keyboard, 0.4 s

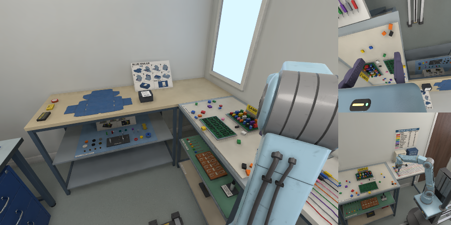R 363 366 454, 0 100 0, -95 0 -31, 72. Base. Head -18 31. Camera 643, 0 52 85, 100 0 0

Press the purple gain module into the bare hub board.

B 126 1 -0.2
